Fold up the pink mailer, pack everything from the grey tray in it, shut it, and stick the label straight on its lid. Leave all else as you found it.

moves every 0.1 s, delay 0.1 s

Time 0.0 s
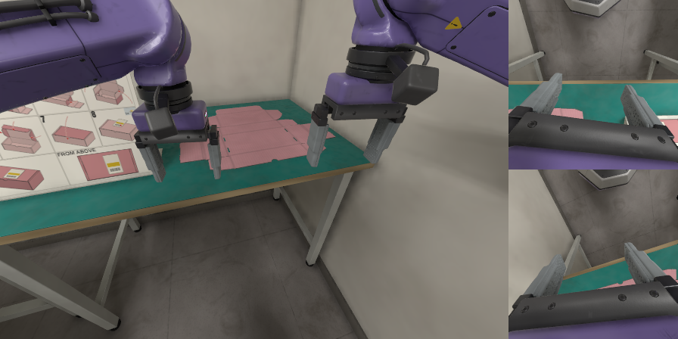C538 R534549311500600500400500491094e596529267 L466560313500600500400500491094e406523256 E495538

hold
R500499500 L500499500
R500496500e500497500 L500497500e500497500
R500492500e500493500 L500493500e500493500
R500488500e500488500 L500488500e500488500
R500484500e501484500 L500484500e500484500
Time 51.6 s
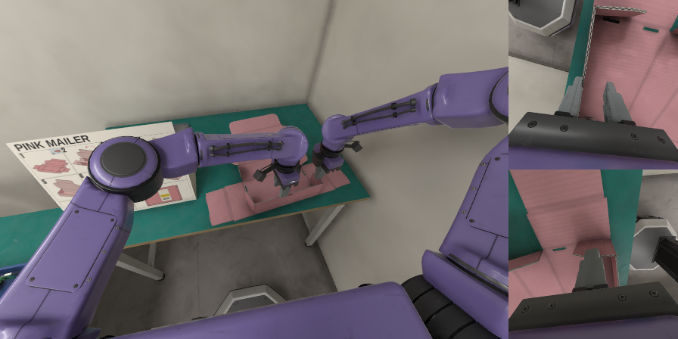C552 R556640346501600499533499405000e580528292 L519636329501600501468499595035e445563293 E491552

L500527498
hold
hold
hold
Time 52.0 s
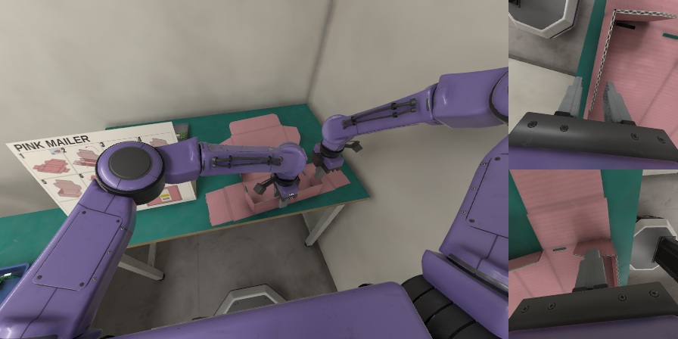C552 R556640346501600499533499405000e580528292 L519646324500600500467500595035e445566293 E491552

hold
hold
L500502503
L500502504
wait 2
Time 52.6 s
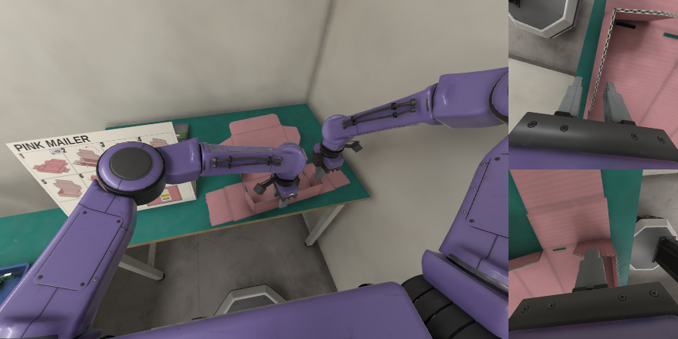C552 R556640346500600499533499405000e580528292 L519646324500600500468500595035e445566293 E491552

hold
L500501503500500500465
hold
hold
hold
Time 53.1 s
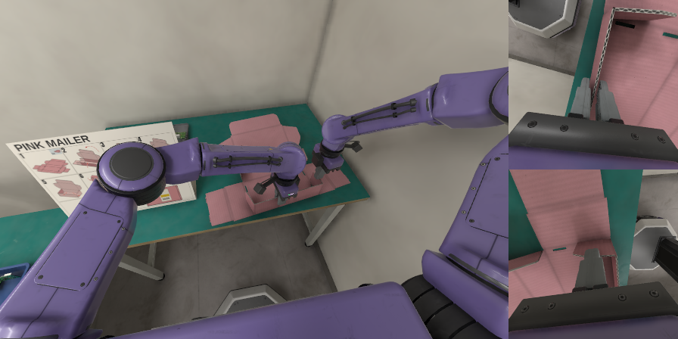C552 R556640346500600499533499405000e580528292 L519646325500600500468500595007e445566293 E491552

hold
hold
R499492507501500501540 L500505502
R497480512501500500540 L500508502
R493475523500500500540
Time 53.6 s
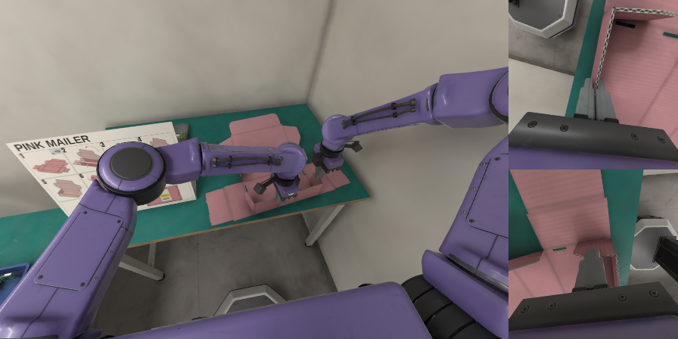C552 R556640347500600500532500405013e580528292 L519646324500600500468500595006e445566293 E491552

R488478536500500500540
R484489548500500500534
R482497555
R481501558500500500500
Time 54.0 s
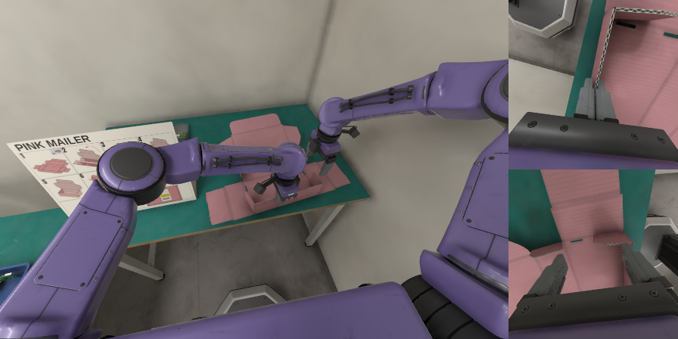C552 R552632357500600500532500405087e578529294 L519646325500600501468500595006e445566294 E491552

R482504556
R486513542
R492525527
R497534512
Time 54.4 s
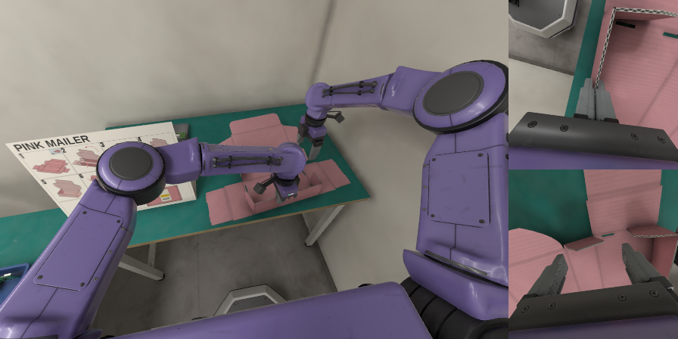C552 R546633374500600499532499405087e569540304 L519646325501600500468500595006e445566293 E491552

R500536505
R500527502
hold
hold
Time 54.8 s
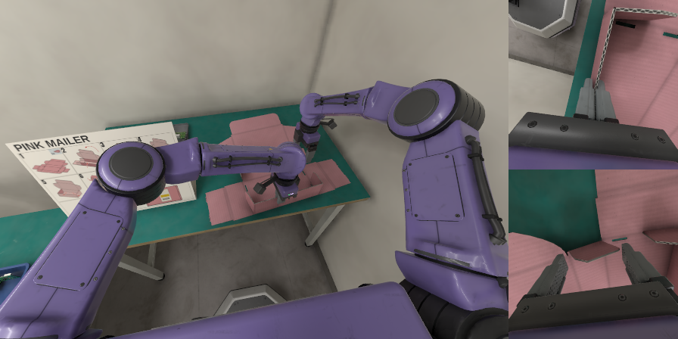C552 R545644377500600500532500405087e567548308 L519646325501600500468500595006e445566293 E491552

hold
R504501494
R507499488
R510495482
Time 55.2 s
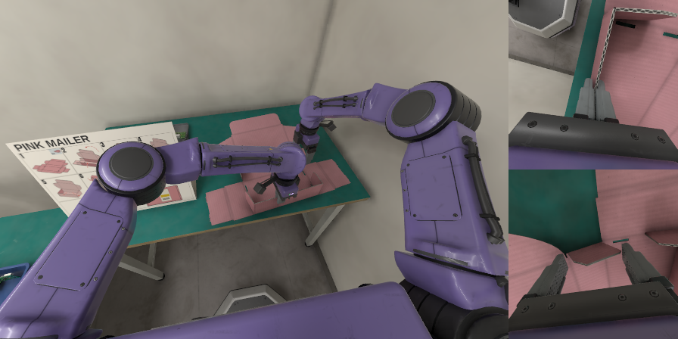C552 R545644377500600500532500405087e567548308 L519646325501600500468500595006e445566293 E491552

R509490481
R509490479
R509492477
R509495475
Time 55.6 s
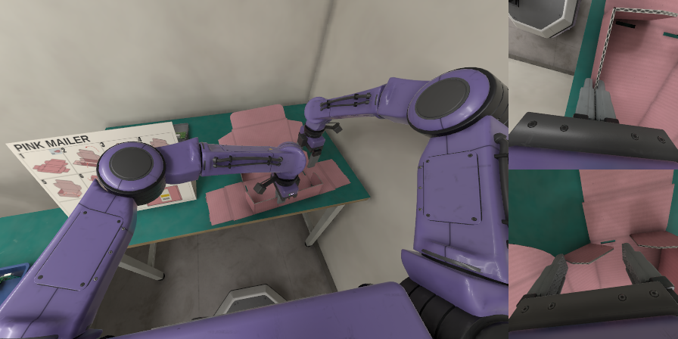C552 R548641371500600501532501405087e571541304 L519646325501600500468500595006e446566293 E491552

R510499475
R510502475
R510505475
R509508477
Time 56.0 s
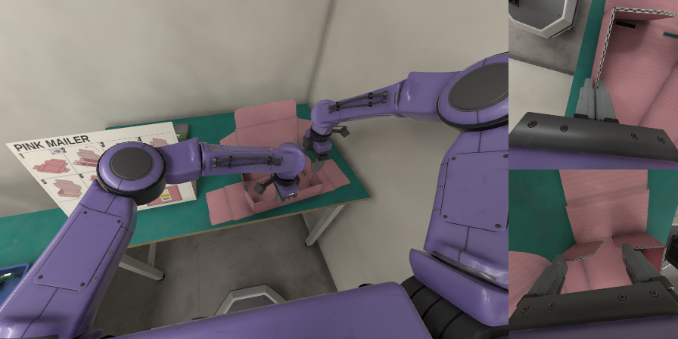C552 R551639363500600502532502405087e575534299 L519646325501600500468500595006e446566293 E491552

R508509480
R506508487
hold
hold
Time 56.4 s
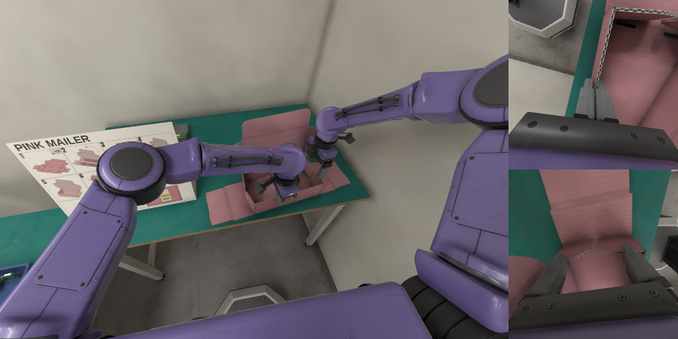C552 R553640356500600502532502405086e577531296 L519646324501600500468500595006e446566293 E491552

hold
hold
R501509499498500500470 L499508503500499501514
R501510499
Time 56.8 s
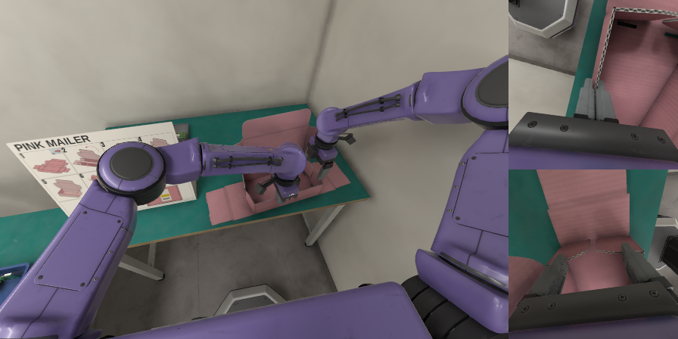C552 R553640355500600502532502405086e577531296 L519646324501600500468500595006e446566293 E491552

R500510501 L501507502
hold
hold
hold
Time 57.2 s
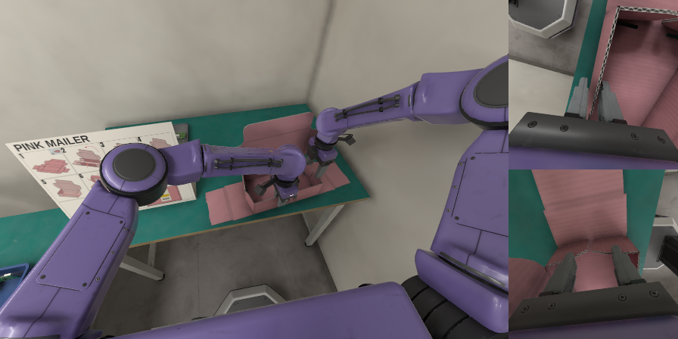C552 R553640355500600500532500405056e577532296 L519648325500600500467499595020e446567293 E491552

R497508502
R494508501 L500498502
R491508499 L500482502e496491499
R487508498 L497464502499499500500e492482498
R486508498 L482454498500491499500e479471498
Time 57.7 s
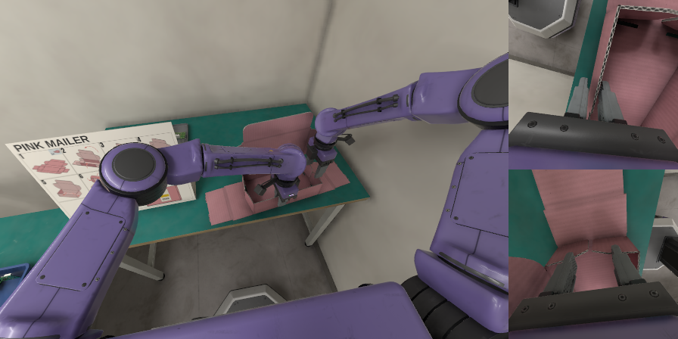C552 R552640354501600500533500405056e575531296 L519647324500600500467499594020e445566293 E491552

R487508498500501501500 L466457494499482499500e464464495
R490508499 L449467490500472500500e451461491
R493508500 L440475489499466500500e446462486
L434482490499462500500e444465482
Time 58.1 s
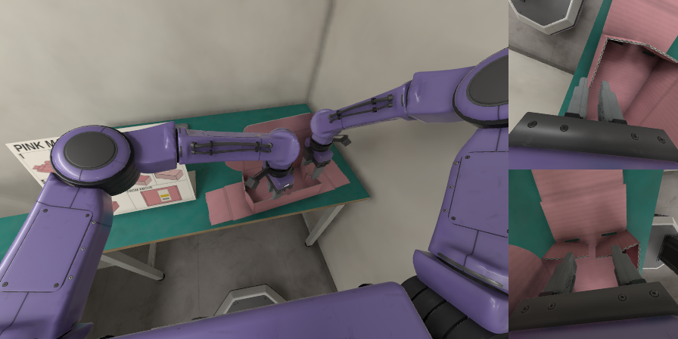C552 R549640353501600500532499405057e574530296 L510632323500600501452499588020e435555292 E491552

Re503504503 L431487493498460500500e445470478
L430495498498459500500e449477477
L430502502499458500500e453483476
L431508506499457500500e457488476
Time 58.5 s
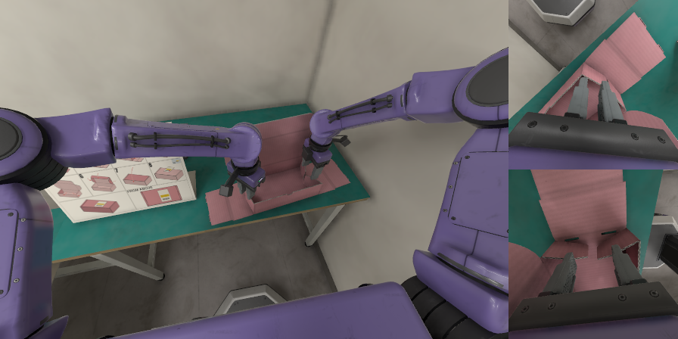C552 R549641353501600500532499405057e574531296 L488626320501600501419500558020e416544285 E491552

L432511507499457501500e461492477
L434516507499457501500e465496479
L438523505499458501500
L448535501499460500500
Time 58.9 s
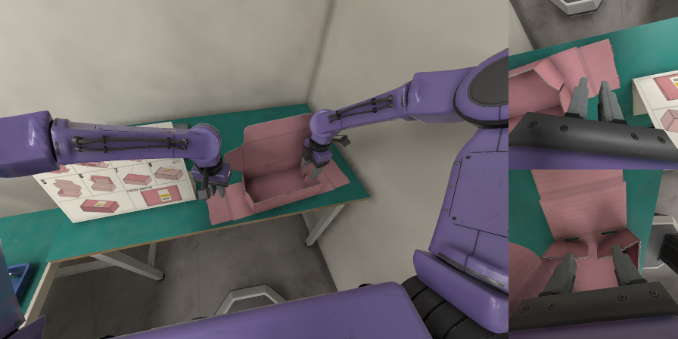C552 R549641353501600500532499405057e574531296 L465629321500600501401500512020e402541277 E491552

L460544497499466500500
L476536496499477500500
hold
hold
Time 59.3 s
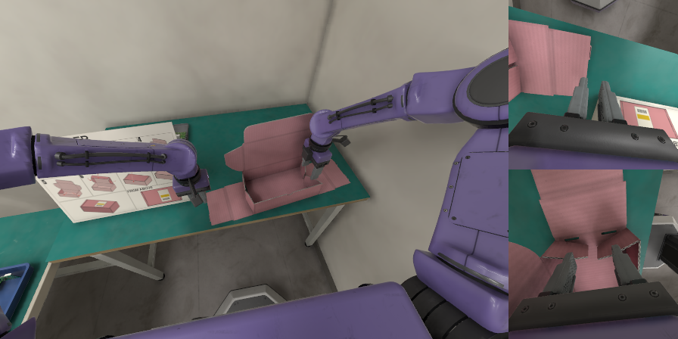C552 R549641353501600500532499405057e574531296 L450642320500600500404500471020e397543274 E491552

hold
hold
L500515503500500500480e501509506
L501528504e503516511
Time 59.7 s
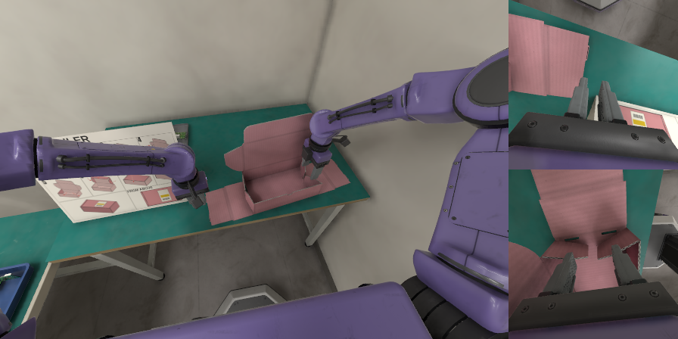C552 R549641353501600500532500405057e574531296 L450643320500600500405500468015e396543274 E491552

L502540505500500500500e506522516
L502539505e508521516
L502531504
L502520503
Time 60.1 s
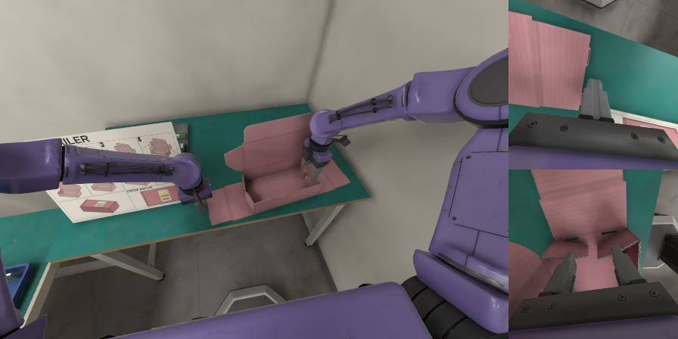C552 R549641353501600500532499405057e574531296 L450655321500600500405500468000e398548278 E491552

L504510503
L506504503
L506502503
L505501503
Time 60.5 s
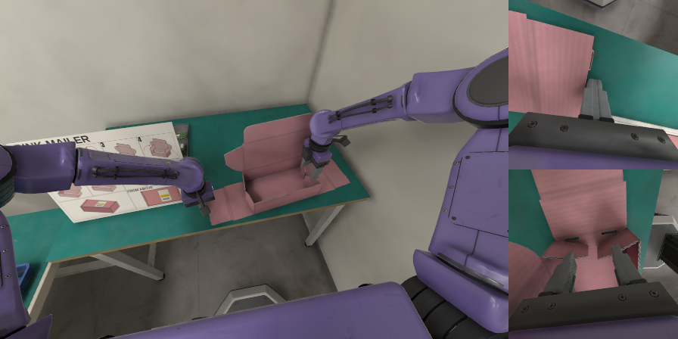C552 R549641353501600500532500405057e574531296 L451658322500600500405500468000e400551281 E491552

L504499503
L503494503
L504486503
L506478504
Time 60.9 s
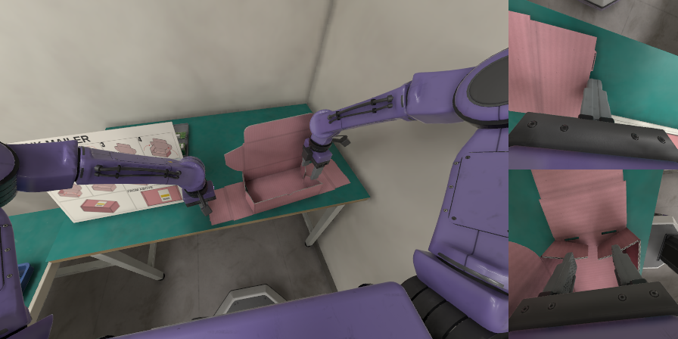C552 R549641353501600500532499405057e574531296 L452657322500600500405500468000e401551281 E491552

L509474505e500489494
L513473506e501490495
L520477508502500494500
L525481510504500488500
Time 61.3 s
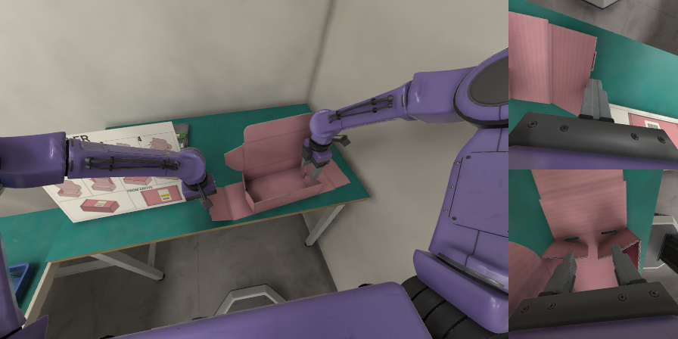C552 R549640353501600500532500405057e574531296 L455648323500600500405500468000e401547279 E491552

L528489511506500482500
L528497511508499478500
L524506510508500476500
L517510508508500475500e466531488
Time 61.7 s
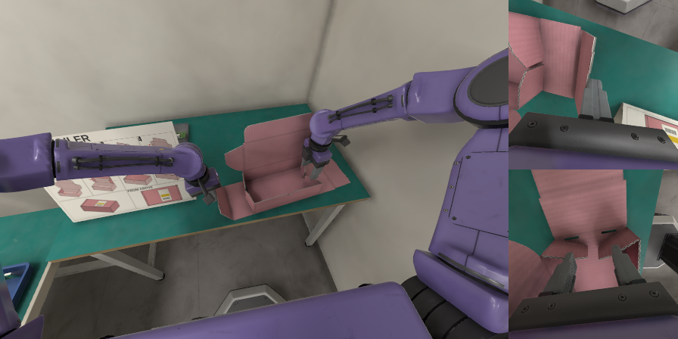C552 R549640353501600500532500405057e574531296 L463644325519598507407520469000e397548277 E491552

L511514506508500475500e465537486
L507518504508500476500e466541484
L504521502507500480500e473538485
L502521502505500485500e480533488
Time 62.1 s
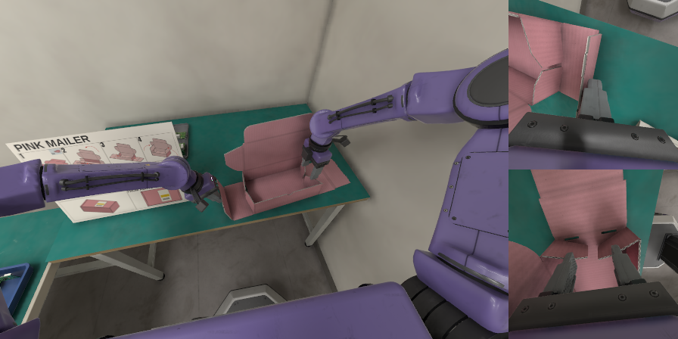C552 R549641353501600500532500405056e575531296 L467649327545588515417548472000e386559273 E491552

L501518501503500491500
L501513502
L503505502
L504498503
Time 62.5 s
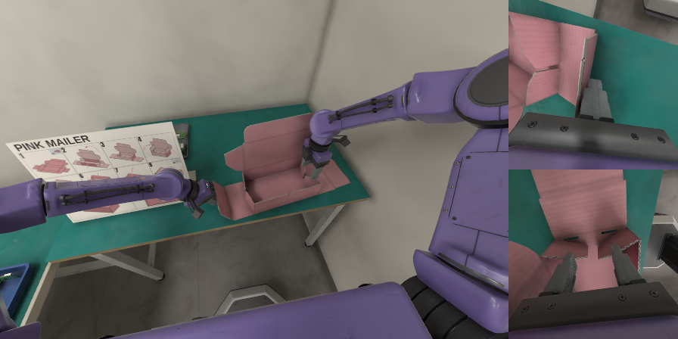C552 R549641353501600500532500405056e575531296 L467654327555582519422558474000e381568270 E491552

L506490504
L508484504
L511481506501499500500
L513481506502498501500
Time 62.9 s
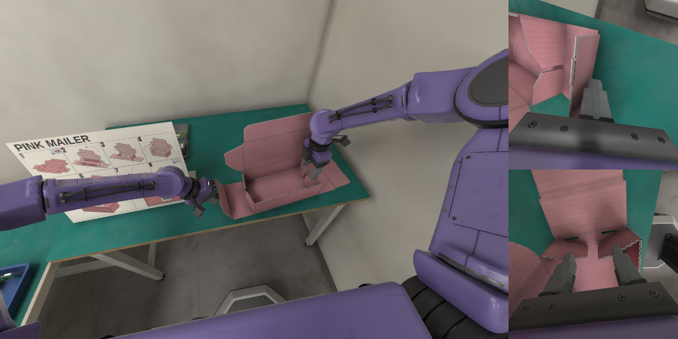C552 R549640353501600500532500405058e575531296 L468651327554582518422557474000e382566270 E491552

L514482507504497501500
L514483508505496502500e510480505
L511488507504497501500e508487504
Le504493502
